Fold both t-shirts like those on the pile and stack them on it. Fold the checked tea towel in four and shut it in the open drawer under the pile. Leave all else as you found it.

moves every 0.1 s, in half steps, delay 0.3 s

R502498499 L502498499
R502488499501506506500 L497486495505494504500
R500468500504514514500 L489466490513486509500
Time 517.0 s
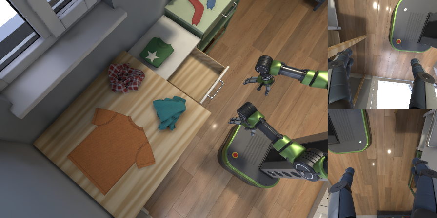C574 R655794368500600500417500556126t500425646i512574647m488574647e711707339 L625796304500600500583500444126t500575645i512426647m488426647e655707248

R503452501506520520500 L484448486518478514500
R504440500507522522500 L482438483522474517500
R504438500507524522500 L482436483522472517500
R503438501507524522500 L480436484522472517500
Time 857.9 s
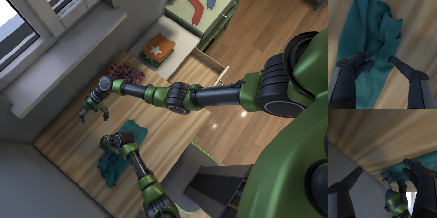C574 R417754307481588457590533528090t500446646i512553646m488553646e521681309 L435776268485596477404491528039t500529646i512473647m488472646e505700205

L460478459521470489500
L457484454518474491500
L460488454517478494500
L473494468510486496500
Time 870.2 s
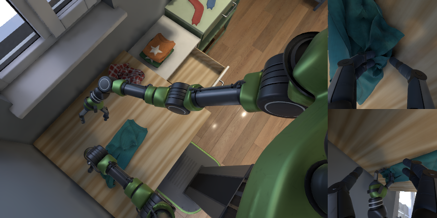C574 R417754307481588457590533528090t500446646i512553646m488553646e521681309 L424784261514599497404514524031t500524645i512476646m488476647e499699208

Lt500490497i500508498m500509498
L503498498t500482493i500513496m500514496
Lt500480491i500516494m500517494
Lt500483492i500515494m500515494
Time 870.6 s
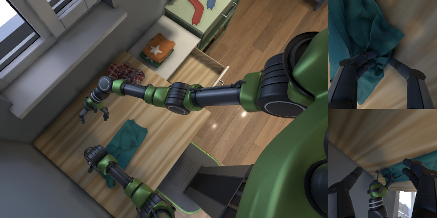C574 R417754307481588457590533528090t500446646i512553646m488553646e521681309 L425784261514599497404514524023t500520644i512480646m488480646e499699208

L504498500t500492497i500509497m500509497
Li500508498m500508498
Lt500494498i500507498
Lt500494499i500507498m500507498
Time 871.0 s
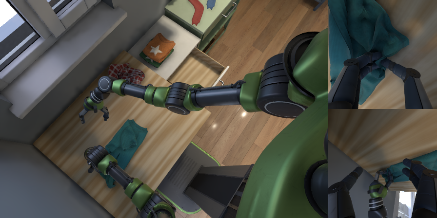C574 R417754307481588457590533528090t500446646i512553646m488553646e521681309 L425784261514599497404514524000t500505639i512491643m488491643e499699208

Lt500488495i500511495m500512495
L504500500t500487494i500513495m500513495
Lt500486493i500514494m500514494
hold
L503498498i500514494m500514494
Lt500485492m500515493
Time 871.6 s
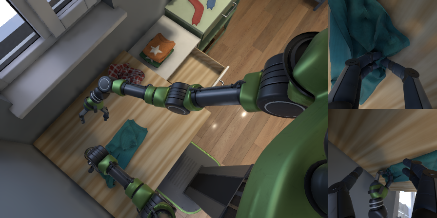C574 R417754307481588457590533528090t500446646i512553646m488553646e521681309 L425784261514599497404514524000t500505640i512492644m488492644e500699208

hold
hold
Li500514493
hold
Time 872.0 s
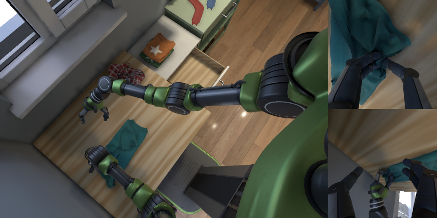C574 R417754307481588457590533528090t500446646i512553646m488553646e521681309 L426784261514599497404514524000t500505641i512492644m488492644e500699207

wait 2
L499484498
L494470494
L487460491499498503500
L486462490500494504500
L484466489501488509500
L483470487501484513500
L483474487500484514500
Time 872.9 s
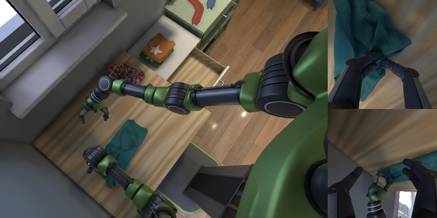C574 R417754307481588457590533528090t500446646i512553646m488553646e521681309 L424780260513599497404513524000t500505641i512492644m488492644e501700207

L485478488501484513500
L486484490501486513500
L489490490500486512500
L493496493
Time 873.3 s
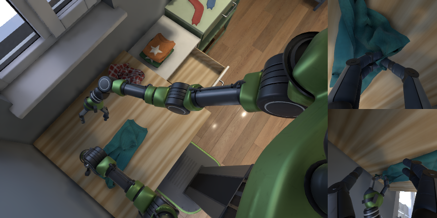C574 R417754307481588457590533528090t500446646i512553646m488553646e521681309 L421775258507600499402507516000t500505641i512492644m488492644e503700205

hold
hold
hold
L493494497500500504500
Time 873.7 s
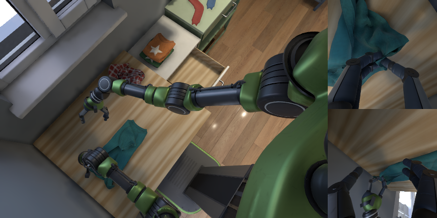C574 R417754307481588457590533528090t500446646i512553646m488553646e521681309 L418773257500600500400500508000t500505641i512492644m488492644e504700204

L485490495500500507500
L480490494499500510500
L475492494499500510500
L473496495499500513500
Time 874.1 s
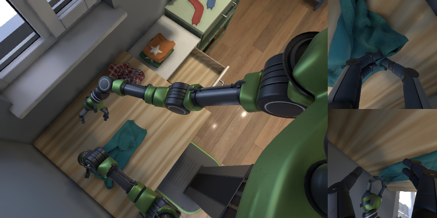C574 R417754307481588457590533528090t500446646i512553646m488553646e521681309 L418773256499600499400499508000t500505641i512492644m488492644e504700204

L473500498499500513500
L477506500497500514500
L478512502497500514500
L482516504499500513500
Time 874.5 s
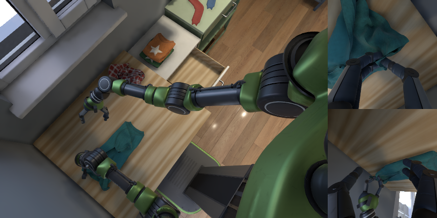C574 R417754307481588457590533528090t500446646i512553646m488553646e521681309 L413772256492600499401493508000t500505641i512492644m488492644e503700205

L484518505499500510500
L490512504500500507500
hold
hold
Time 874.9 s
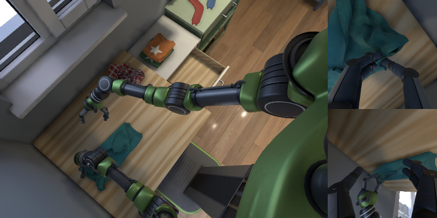C574 R417754307481588457590533528090t500446646i512553646m488553646e521681309 L408774256485599498401485508000t500505641i512492644m488492644e502700206

hold
hold
hold
L503506501501500497500
L503514501500498493500
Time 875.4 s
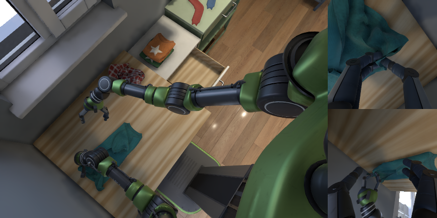C574 R417754307481588457590533528090t500446646i512553646m488553646e521681309 L407775256483598497402483508000t500505641i512492644m488492644e501700206

L503520501501498490500
L503522501501500487500
L504524502501500487500
L504520502503500489500
L503514501t500493497i500507497m500507497
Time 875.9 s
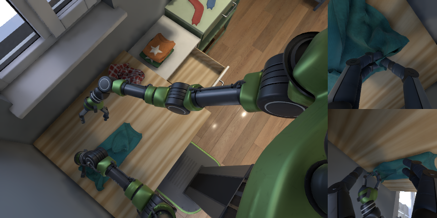C574 R417754307481588457590533528090t500446646i512553646m488553646e521681309 L408777257486599497401486507000t500505641i512492644m488492644e500699207

Lt500509503i500494501m500494501
Lt500520504i500484502m500484502
Lt500523505i500482502m500482502
Lt500517503
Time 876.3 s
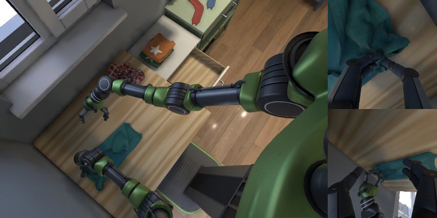C574 R417754307481588457590533528090t500446646i512553646m488553646e521681309 L408781257493600498400493507000t500505641i512492644m488492644e497699209

Lt500507501i500494501m500494501
Lt500501500
hold
hold
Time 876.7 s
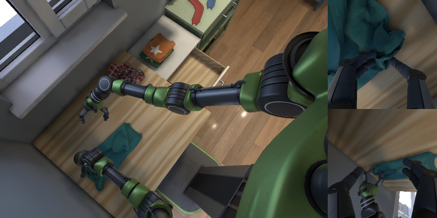C574 R417754307481588457590533528090t500446646i512553646m488553646e521681309 L408782257493600499400493507031t500525645i512477646m488476646e497699209

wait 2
L500480500501496497500t500508500i500492500m500492500
L497462502501492494500t500516500i500483500m500484500
L495444503502490492500t500524500i500476500m500476500
L497438502503488489500t500522500i500478500m500478500
L500438500502480492500m500485499
L501440497501472494500
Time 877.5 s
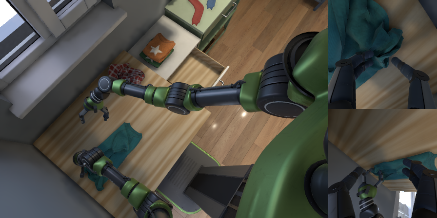C574 R417754307481588457590533528090t500446646i512553646m488553646e521681309 L408779257494600499400494505046t500532646i512469647m488469647e497699209

L504440495501464497500
L507440493499460498500
L512440490500458500500
L516442488500458500500
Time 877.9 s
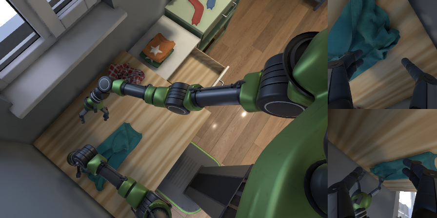C574 R417754307481588457590533528090t500446646i512553646m488553646e521681309 L407769257499600500400499494088t500553646i512448647m488448647e496699210

L519446486500458500500
L523450483499458498500
L525456480499460498500
L527460479499460498500
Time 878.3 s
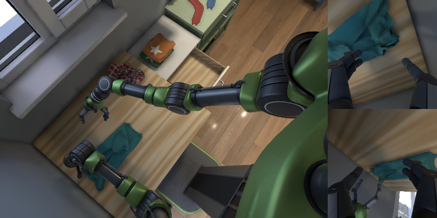C574 R417754307481588457590533528090t500446646i512553646m488553646e521681309 L408758256500600500405500469089t500554646i512448647m488447646e496699210

L528464478500462500500
L530470476500466500500
L530476476500470500500
L528482480497474499500
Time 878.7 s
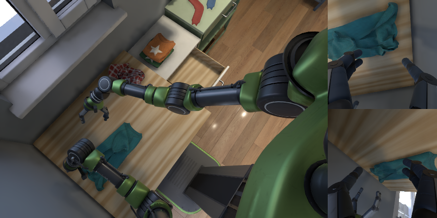C574 R417754307481588457590533528090t500446646i512553646m488553646e521681309 L412751253500600500414500449089t500554646i512448647m488447646e497699210

L519488486497482499500
L510494494
hold
hold
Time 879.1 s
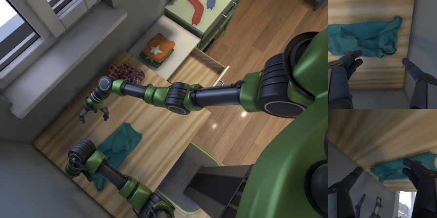C574 R417754307481588457590533528090t500446646i512553646m488553646e521681309 L417746248500600500427500431089t500554646i512448647m488447646e499699208

hold
hold
hold
hold
